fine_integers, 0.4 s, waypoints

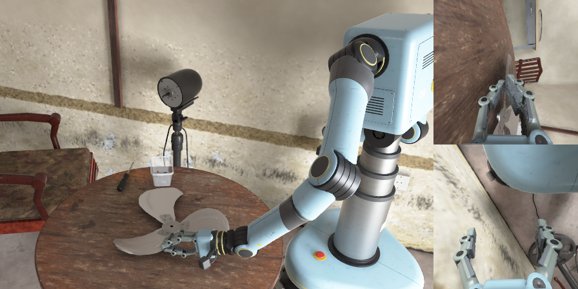R 267 -198 363, 0 0 -100, 0 100 0, 104. L 289 713 567, 82 52 -25, 32 -4 95, 3. Camera -400 1358 1463, 54 -66 -51, -75 -66 5
26698,-19771,36308,41,-31412,-30,10400,28924,71344,56659,12312,17848,15410,252

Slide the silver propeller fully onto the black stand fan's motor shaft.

26693,-19774,36297,41,-31413,-31,10400,28928,71359,57704,12126,17404,15743,0
